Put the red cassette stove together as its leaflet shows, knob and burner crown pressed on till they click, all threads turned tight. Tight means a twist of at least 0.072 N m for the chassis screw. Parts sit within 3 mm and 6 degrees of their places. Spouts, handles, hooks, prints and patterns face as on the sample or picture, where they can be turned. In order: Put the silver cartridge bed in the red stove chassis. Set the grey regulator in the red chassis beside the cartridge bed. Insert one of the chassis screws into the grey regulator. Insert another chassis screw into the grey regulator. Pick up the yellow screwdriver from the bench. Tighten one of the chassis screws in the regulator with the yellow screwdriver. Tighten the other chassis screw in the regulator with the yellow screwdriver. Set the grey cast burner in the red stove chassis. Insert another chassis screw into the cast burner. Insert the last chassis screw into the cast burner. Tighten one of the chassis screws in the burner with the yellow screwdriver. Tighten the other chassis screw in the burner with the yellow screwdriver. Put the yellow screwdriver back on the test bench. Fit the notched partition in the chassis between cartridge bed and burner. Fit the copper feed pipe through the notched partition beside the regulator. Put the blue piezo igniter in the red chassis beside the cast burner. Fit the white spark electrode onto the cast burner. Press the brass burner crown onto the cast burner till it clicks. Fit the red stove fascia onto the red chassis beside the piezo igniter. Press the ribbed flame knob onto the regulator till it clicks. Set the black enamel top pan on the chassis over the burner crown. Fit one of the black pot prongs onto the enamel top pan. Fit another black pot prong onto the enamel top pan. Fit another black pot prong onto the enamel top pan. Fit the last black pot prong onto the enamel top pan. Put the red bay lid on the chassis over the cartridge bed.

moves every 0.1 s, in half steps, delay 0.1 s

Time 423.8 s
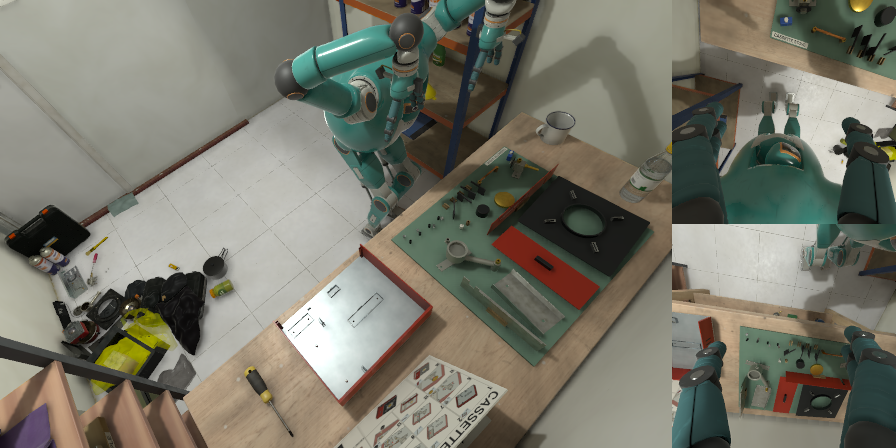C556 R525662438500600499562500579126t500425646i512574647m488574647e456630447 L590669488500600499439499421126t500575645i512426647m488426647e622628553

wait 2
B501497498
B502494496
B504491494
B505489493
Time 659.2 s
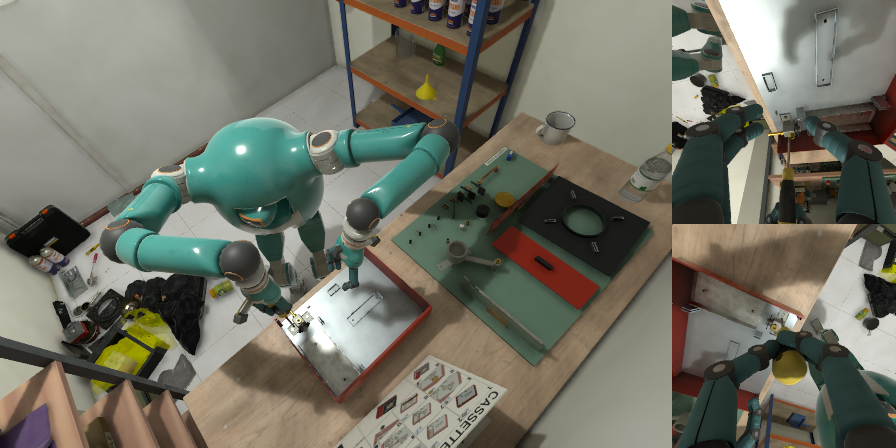C556 R437690320499600497408500539008t500487644i512501644m488524647e369644343 L476707345468593483543498410046t500532645i512469647m488469646e545658411

Rt500521490i500509504m500459479
R500500500i500508503
Ri500503500m500460479
Ri500497498
Rt500518492i500485490m500465484
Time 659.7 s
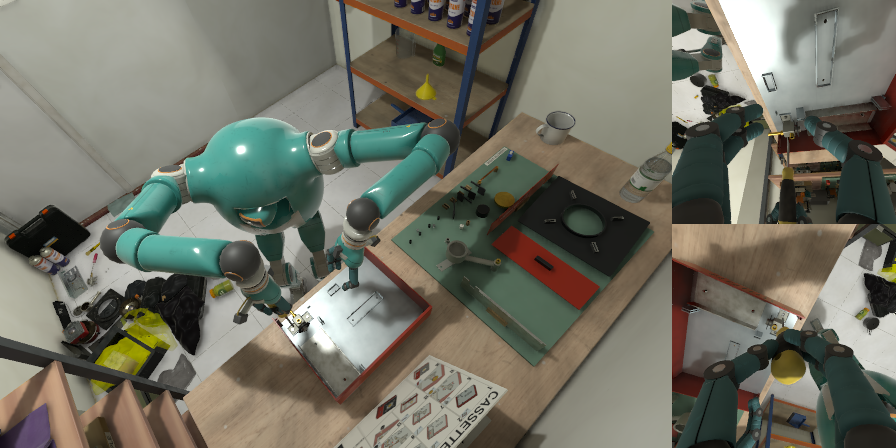C556 R437690320499600497408500539013t500486644i512508647m488524647e369644343 L476707345468593483543498410046t500532645i512469647m488469646e545658411

Rt500513494i500489493m500468486
R499500498t500518492i500491495m500464484
R499500496t500523488i500498499m500462481
R499498496498500501500t500525488i500501501
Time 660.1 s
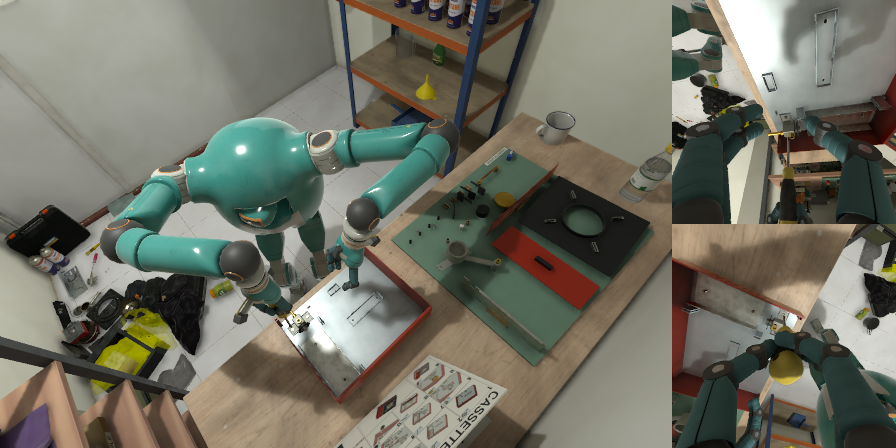C556 R437690319499600497408500539008t500484645i512498640m488522647e369644343 L476707345468593483543498410046t500532645i512469647m488469646e545658411

hold
hold
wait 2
Ri500501501
hold
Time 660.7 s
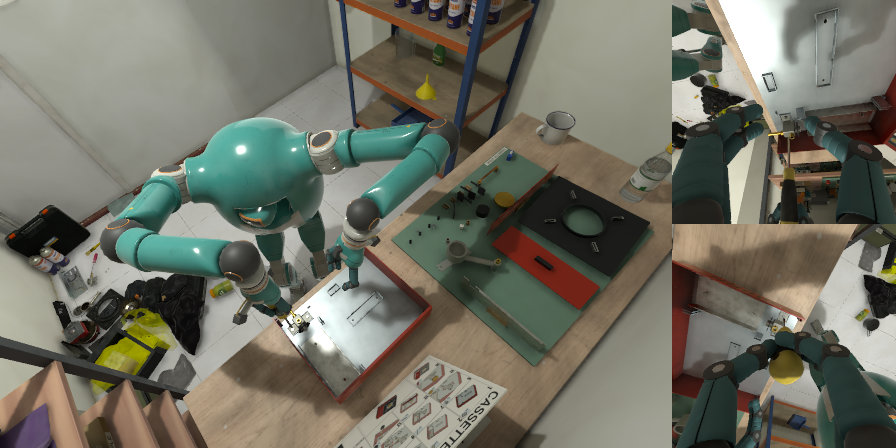C556 R437690319498600497408500539008t500485645i512499641m488522647e369644343 L476707345468593483543498410046t500532645i512469647m488469646e545658411

hold
R499498498
R501498497498500501500t500524487i500502501m500462480
R501498497
R502500499498500501500
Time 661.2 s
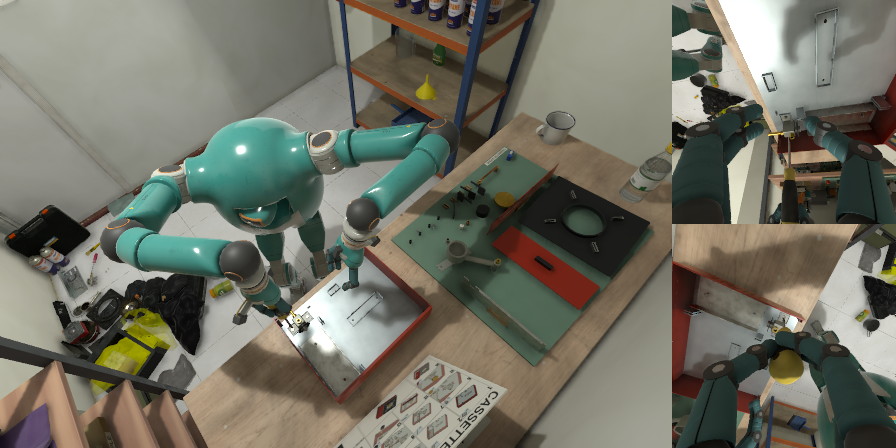C556 R437690319498600496408500539009t500485645i512499642m488523646e369644343 L476707345468593483543498410046t500532645i512469647m488469646e545658411

R500506500
R500512500i500503502
R498512501500506500500
R498508501500514500500e499494503
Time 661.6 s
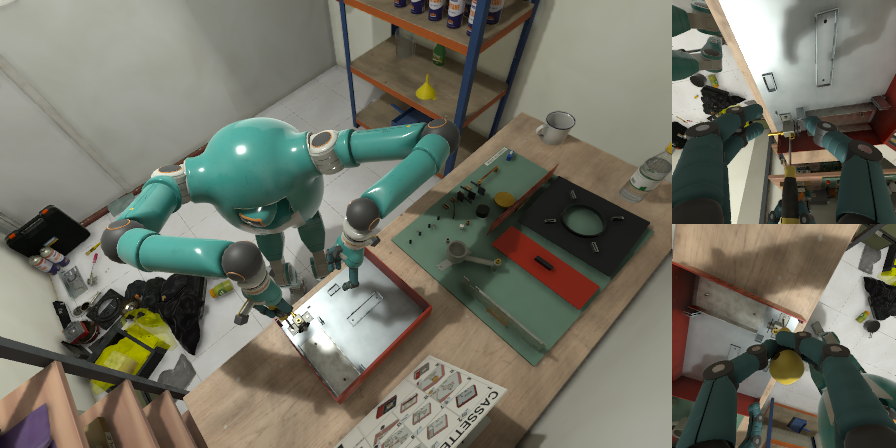C556 R437692319498600495409500541009t500485645i512500643m488523646e369644343 L476707345468593483543498410046t500532645i512469647m488469646e545658411

R498504501500524500500
R499504503500540500500
R499504503500568500500t500526486i500501500m500460478
R499504503498594501500t500529484i500498499m500458476
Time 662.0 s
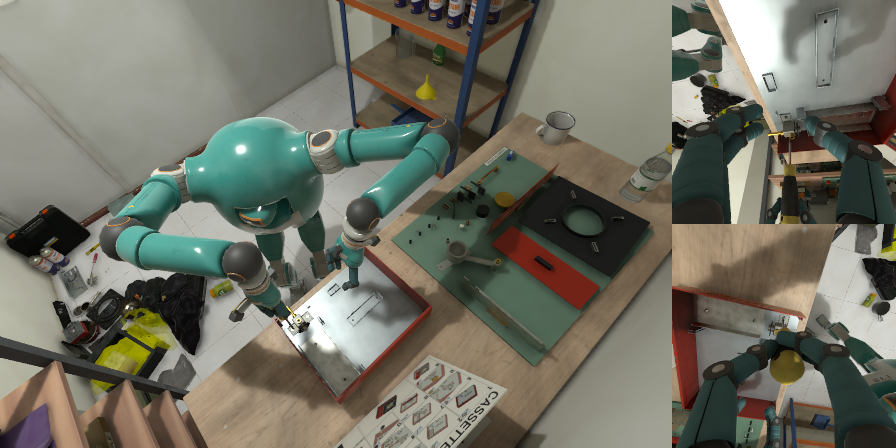C556 R437692319497600496421500562009t500485644i512500643m488523646e369643344 L476707345468593483543498410046t500532645i512469647m488469646e545658411

R499504504498608501500t500532480i500495497m500455473
R497504505498610501500t500534479i500494498m500454472e506482513
R499504504498610501500i500496499
R502502506498610501500i500499500m500454471
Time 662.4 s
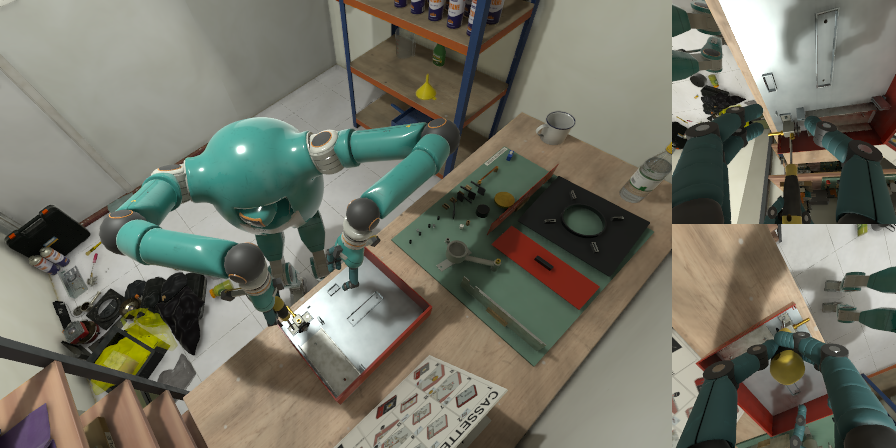C556 R437693320495600500499500600007t500486644i512497642m488523646e371639347 L476707345468593483543498410046t500532645i512469647m488469646e545658411

R504498505498608501500
R504500505498608501500
R503500503498610501500e506478517
R503498503498602501500
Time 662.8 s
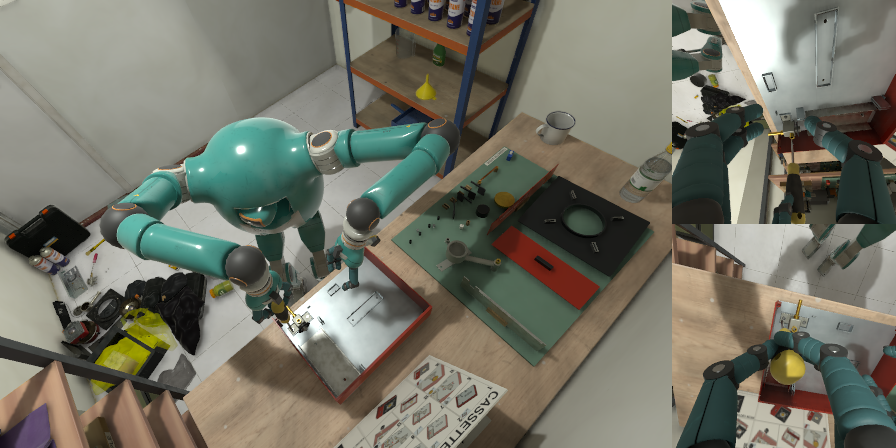C556 R438693321496600504573500568007t500486644i512498642m488523646e373635349 L476707345468593483543498410046t500532645i512469647m488469646e545658411

R503498501499564498500t500533479i500500501
hold
Rt500531481i500502501m500455473
Rt500526486i500507503m500458477
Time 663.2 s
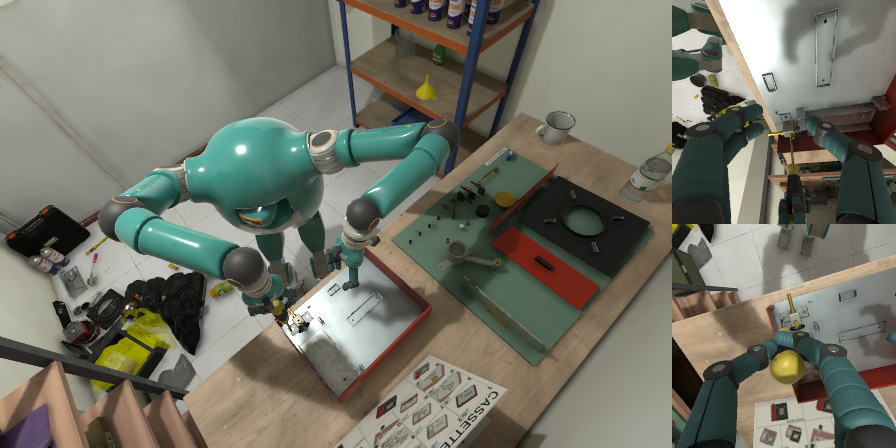C556 R438692322498600505589500545007t500486644i512498643m488523646e373634350 L476707345468593483543498410046t500532645i512469647m488469646e545658411

Rt500523488i500510504m500461479
Ri500508503
Ri500502500
R500496500i500496498m500462480 L498494494498502501500
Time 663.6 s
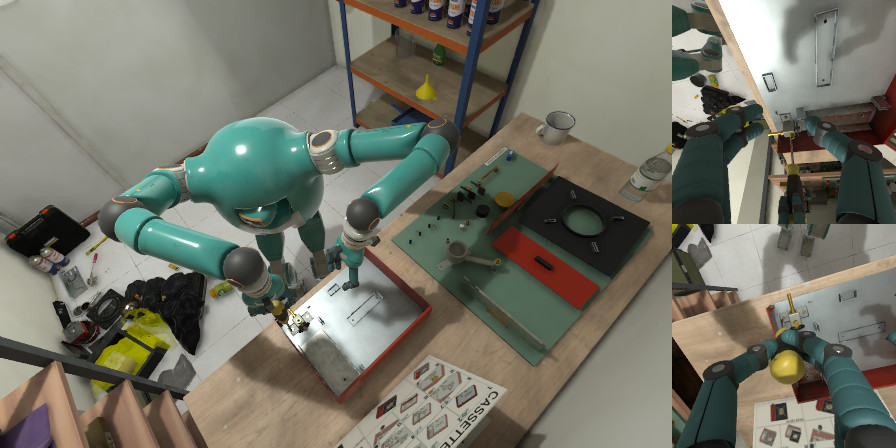C556 R438692322498600505589500546011t500485644i512506646m488523646e373634350 L476707345468593483543498410046t500532645i512469647m488469646e545658411

R500492500t500521490i500489493m500466484 L494486489497504505500
R500486500m500465484 L489470478495506510500
R501480502t500523488m500463482 L484458470494510515500
R501462502t500524488i500499500m500462481 L481450462493512517500
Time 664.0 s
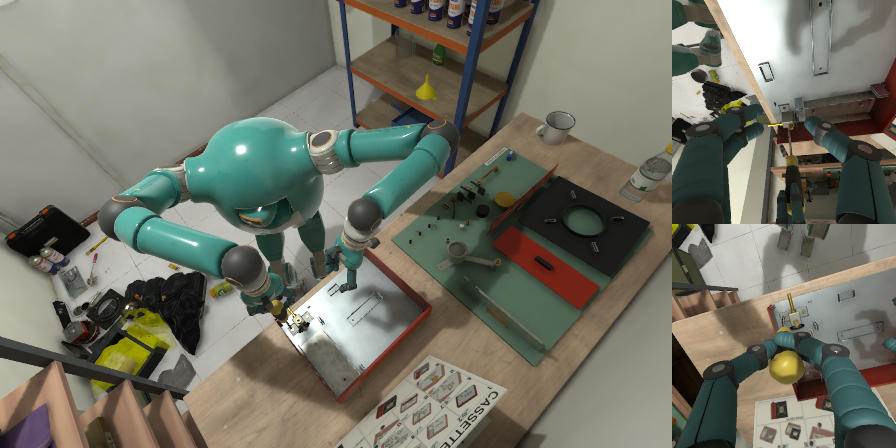C556 R438689322498600505589500546007t500485644i512497640m488523647e373633351 L474700341461590482539498408046t500532645i512469647m488469646e544657409

R500446500i500503502 L480446458494514519500
R502438499 L478444459494514521500
R502442499 L478444459494514521500
R500462500 L480444458494514521500
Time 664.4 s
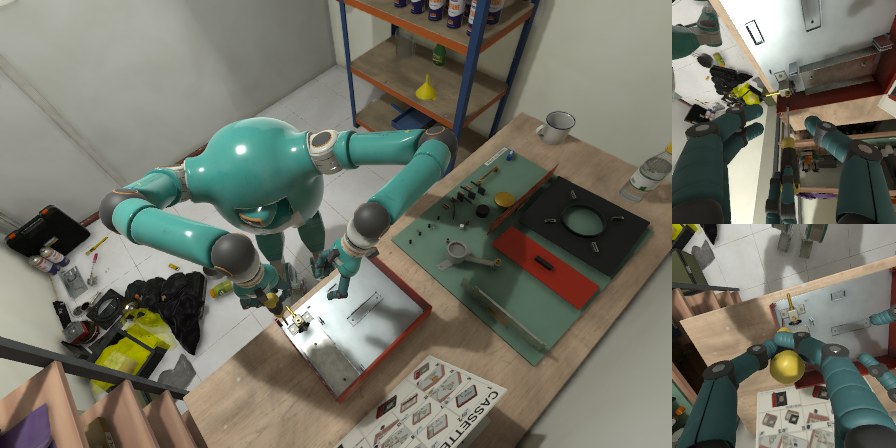C556 R438677322498600505589499546008t500485644i512498641m488523647e375630354 L469688332446582483529499404046t500532645i512469647m488469646e541657402

R499482498498496494500 L480444458496512520500
R501492497497488484500 L481450460495512518500
R501492497496482474500 L480454464497512516500e478496465
R503496495494478468500t500524487i500503502m500462480 L486468475498508513500e483496474
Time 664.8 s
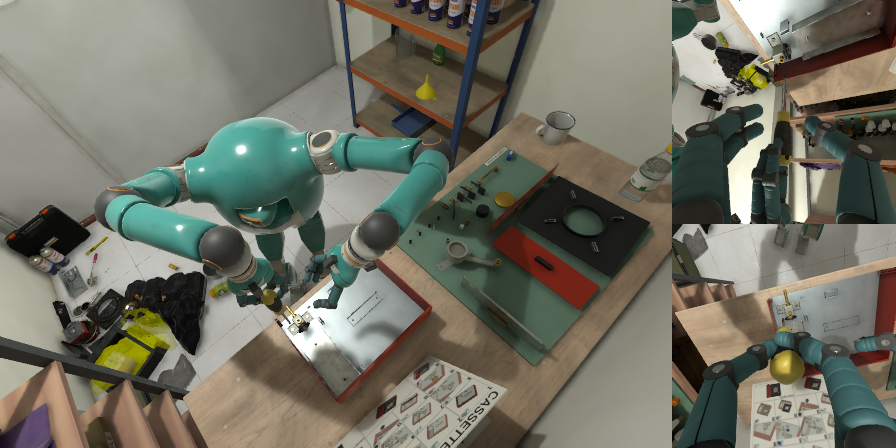C556 R439674321509600503584491553008t500485644i512498641m488523647e369629353 L464676323433573487520500402046t500532645i512469647m488469646e537657393

R503500495495474464500 L491480486499504509500e492498490
R505500496498472461500 L498492494
R504502494499472458500
R504502494499472458500
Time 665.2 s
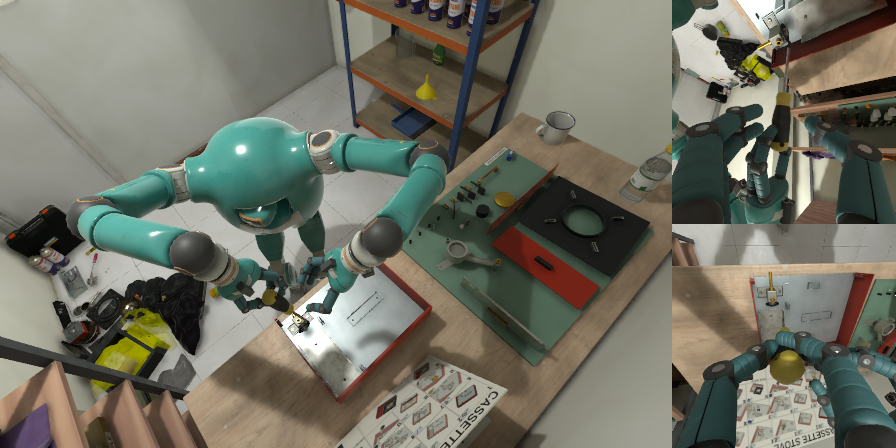C556 R440674320536593504567471569008t500485644i512500642m488523646e354633349 L463674321430571488518500402046t500532645i512469647m488469646e536657392

R503502495502472460500
R504504494503474463500 L500500500
R504504494504478467500
R503502497503484478500
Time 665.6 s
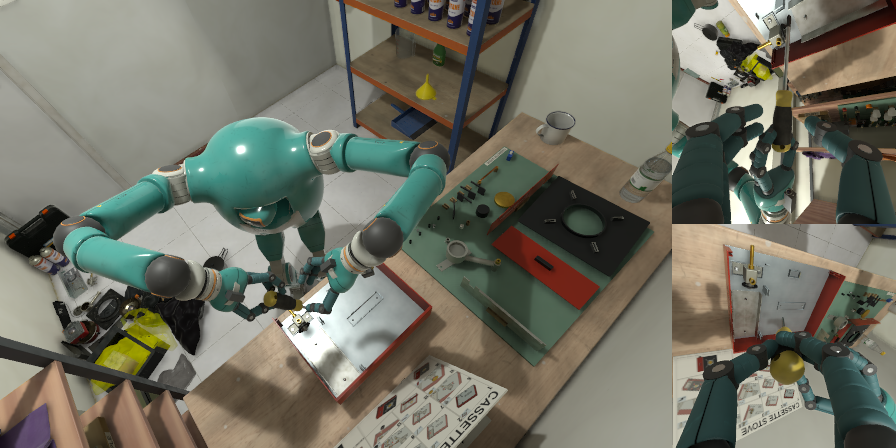C556 R442675319559580514542455579008t500485644i512500642m488523647e343643344 L463674321430571488518500402046t500532645i512469647m488469646e536657392

R501500497502490487500
R502500499502496493500
hold
hold
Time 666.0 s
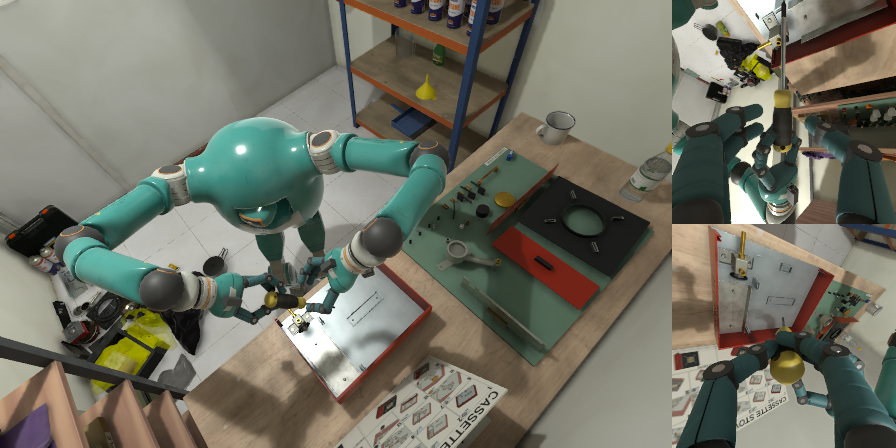C556 R442675319563576517535452580008t500485644i512500642m488523647e342646343 L463674321430571488518500402046t500532645i512469647m488469646e536657392

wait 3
Ri500503502
hold
hold
L496510501
Ri500501500 L492522501503498501500
L485530501503496503500
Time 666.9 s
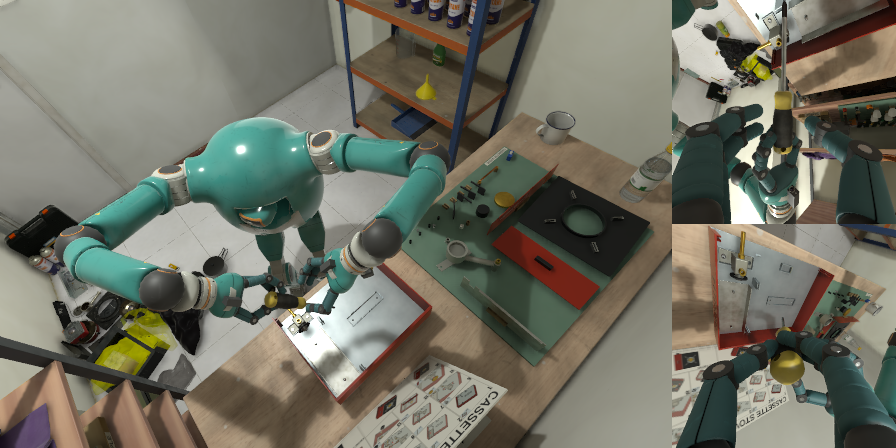C556 R442675319563576517536452580009t500485644i512501643m488523647e342646343 L462676321430571488518501402046t500532645i512469647m488469646e536658392

L479532500503496503500
L476530497
L475526495
L480520496
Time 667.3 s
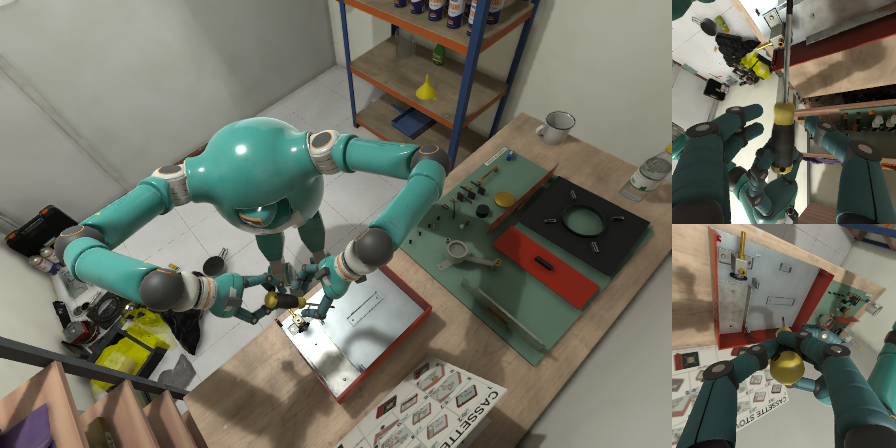C556 R442675319563576517536452580009t500485644i512501643m488523646e342646343 L457683321429570488520503402046t500532645i512469647m488469646e536660390

L485514499
L494508500
hold
L500500500
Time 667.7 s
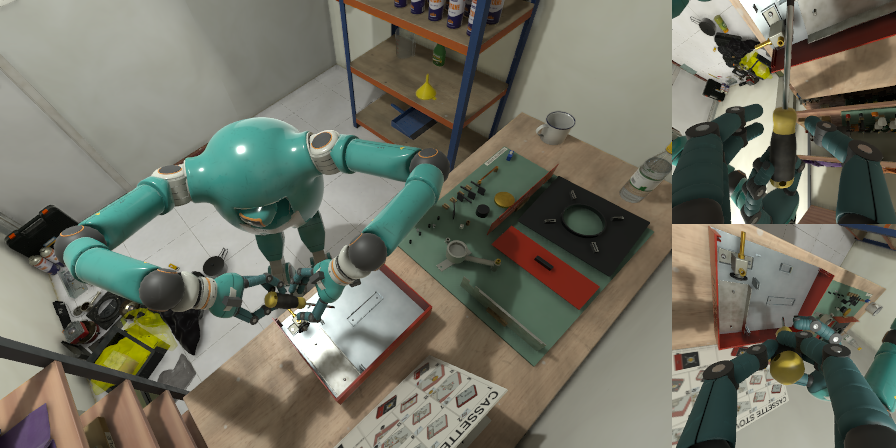C556 R442675319563576517536452580009t500485644i512501643m488523647e342646343 L455685321429570488520503402046t500532645i512469647m488469646e535660390

hold
Ri500502501
hold
Lt500496500i500504500m500504500
Lt500495500i500505500
Li500505500m500504500
Lt500495500i500505500m500504500
Lt500495500i500505500m500504500
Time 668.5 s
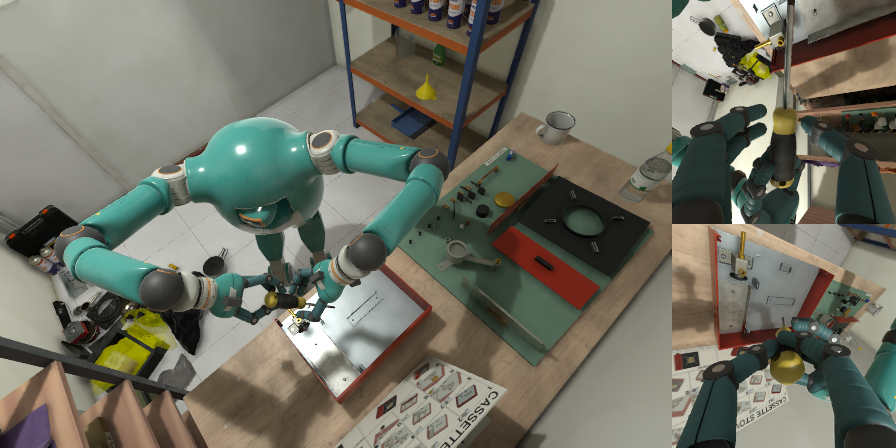C556 R442675319563576517536452580009t500485644i512501643m488523647e342646343 L455684321429570488520503402035t500527645i512474647m488474646e535660390

Li500505500m500504500
Lt500495500i500505500m500504500
Ri500503502 Lt500496500i500505500m500504500
Lt500496500i500505500m500504500
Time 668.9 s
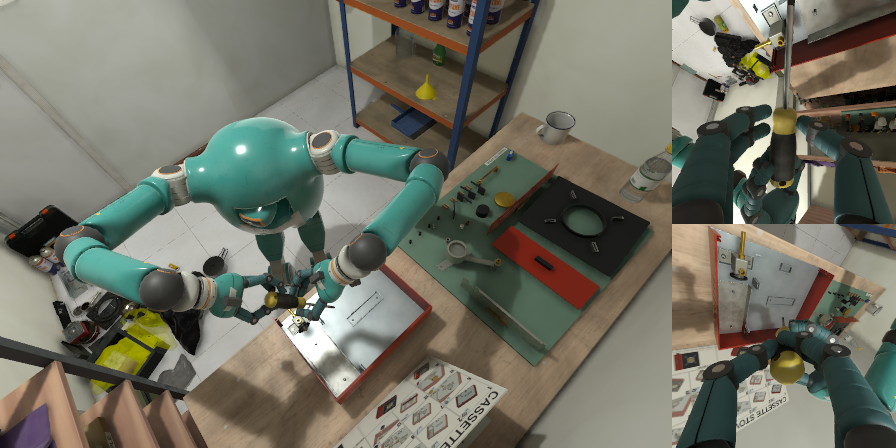C556 R442675319563576517536452580009t500485644i512502644m488523647e342646343 L455684321429570488520503402025t500521645i512480647m488479646e535660390

Lt500501500i500505500m500504500
Ri500501500 Lt500501500i500500499m500504500
Lt500494498i500505498m500503499
Lt500480492i500513495m500511496
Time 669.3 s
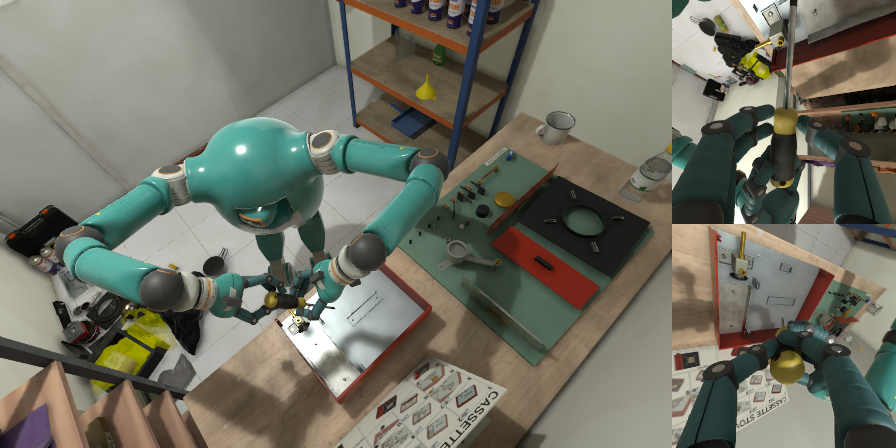C556 R442675319563576517536452580010t500485644i512502644m488523646e342646343 L455684321429570488520503402023t500521645i512482646m488481646e535660390

Lt500470486i500521492m500519492
Lt500470484i500524490m500522490
Rt500526485i500499500m500460478
Rt500529483i500497499m500458476 Li500525489m500523490
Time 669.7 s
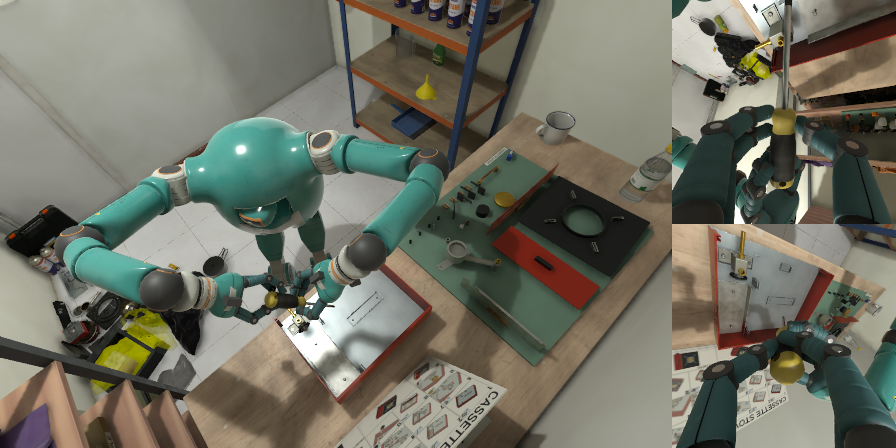C556 R442675319563576517535452580010t500485644i512502644m488523646e342646343 L455685321429570488520503402019t500518644i512482646m488482646e535660390

Rt500532479i500494497m500456473
Rt500534478i500493497m500454472 Lt500472485
Rt500526485i500496498m500463482
Rt500509497i500501501m500486496
Rt500499500i500505501m500500501
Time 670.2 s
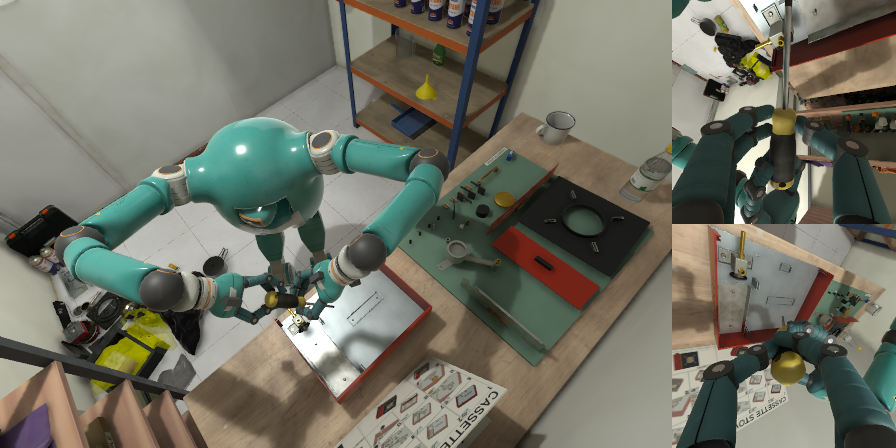C556 R442675319563576518535452580007t500486644i512497642m488524647e342646343 L455685321429570488520503402019t500518644i512482646m488482646e535660390

Rt500497501i500506502m500501500
Rt500496500i500506501m500502499
Rt500496500i500506501m500503499
Rt500487500i500523502m500511499
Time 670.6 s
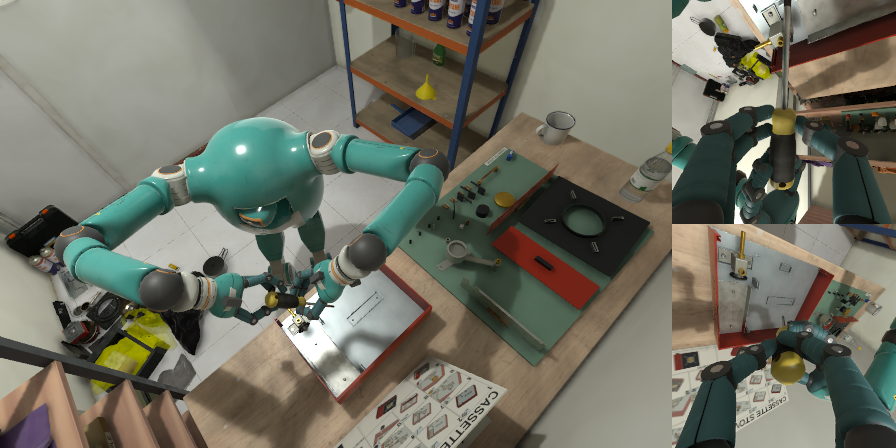C556 R442675319563576517535452580015t500482644i512503643m488526647e342646343 L455685321429570488520503402019t500518644i512482646m488482646e535660390

Rt500482501i500530503m500516500
Ri500526502m500511500
Rm500503500
Rt500496500i500507500m500497500
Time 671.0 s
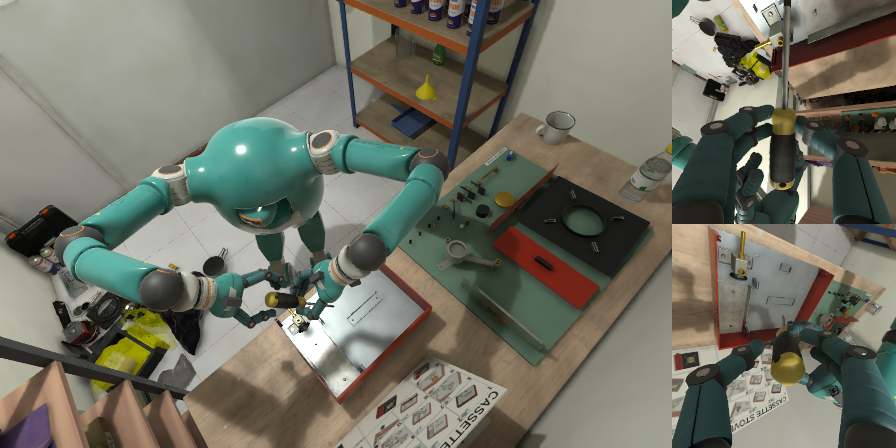C556 R442675319563576517535452580052t500466645i512531646m488540647e342646343 L455685321429570488520503402019t500518644i512482646m488482646e535660390

hold
hold
hold
Rm500499500
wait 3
R500500500495492497500
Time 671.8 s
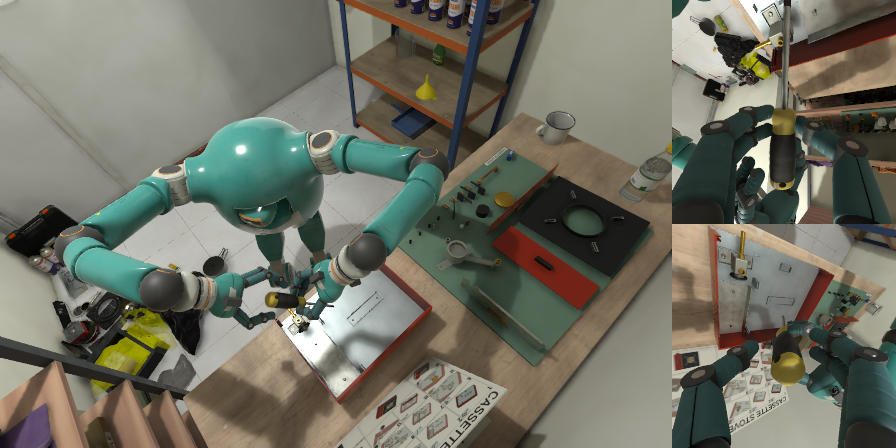C556 R442675319563576517535452580055t500463645i512535646m488536647e342646343 L455685321429570488520503402019t500518644i512482646m488482646e535660390

R502498499489486497500
R502498499482478497500
R504496499477472495500
R504498499475472493500
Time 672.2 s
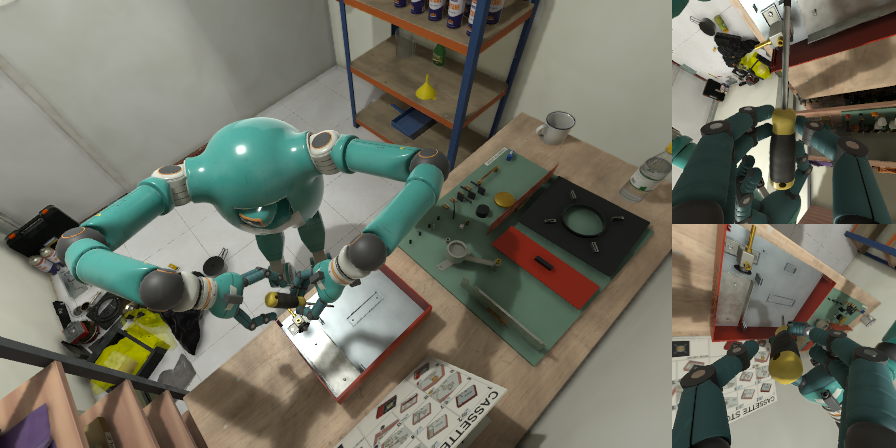C556 R442674319562576518521462590055t500463645i512535646m488536647e343647342 L455685321429570488520503402019t500518644i512482646m488482646e535660390

R504498499475472495500
R504496499475470495500
R504496499475470495500
R502496499475472495500
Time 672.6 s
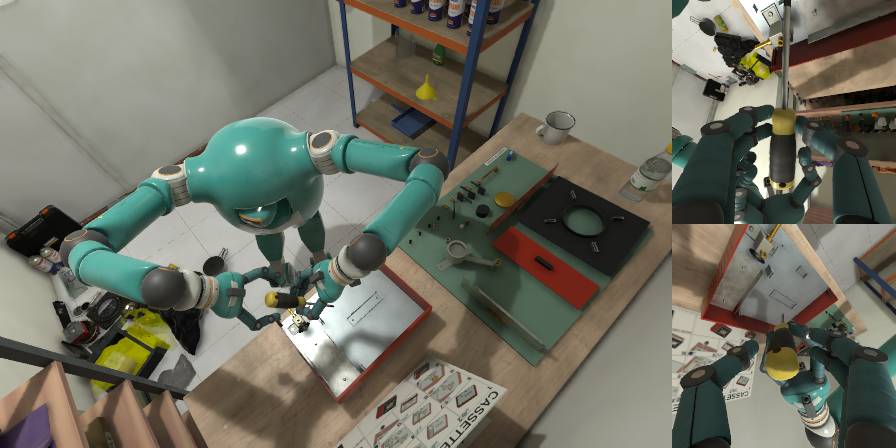C556 R443674318561577516499480598055t500463645i512535646m488536647e344648341 L455685321429570488520503402019t500518644i512482646m488482646e535660390

R502496499475472495500
R502498499480476496500e503498501
R502498499486484496500
R502498499493492498500
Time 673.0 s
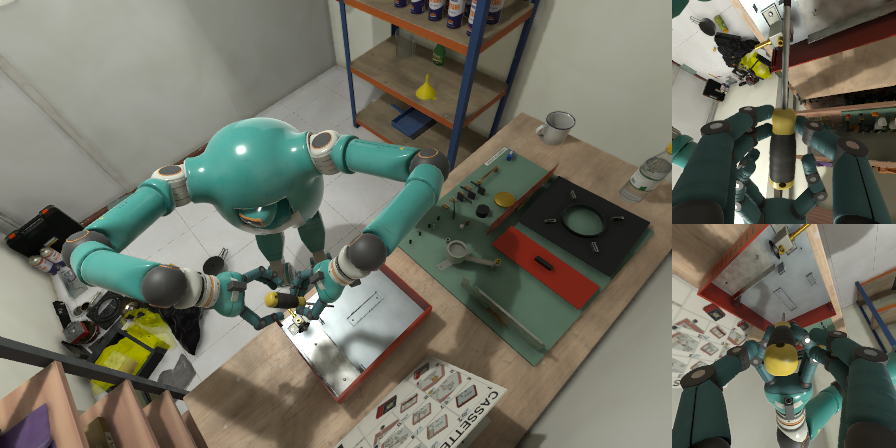C556 R444673318561578515481496598055t500463645i512535646m488536647e345648341 L455685321429570488520503402019t500518644i512482646m488482646e535661390

R500500500497496499500
hold
hold
hold
R504500499t500505500i500495500m500495500
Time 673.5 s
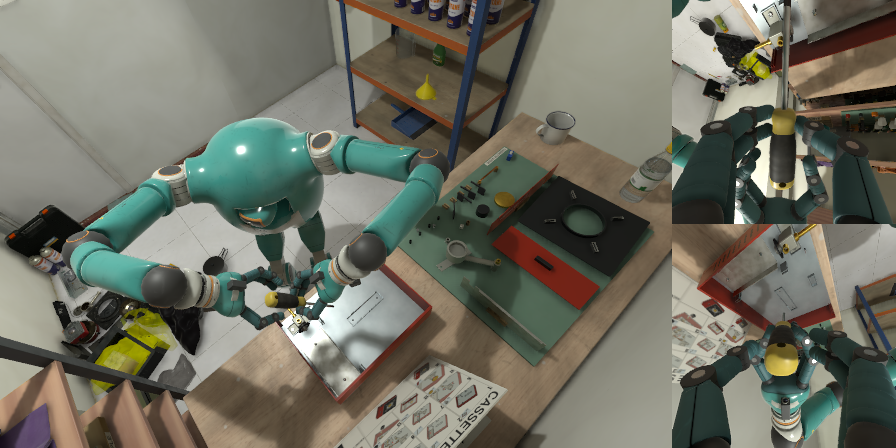C556 R444673318561578515479497598055t500463645i512535646m488536647e345648341 L455685321429570488520503402019t500518644i512482646m488482646e535661390

R505502496
R503502497503500501500t500505500m500495500
Rt500505500i500495500m500495500
Rt500505500m500495500
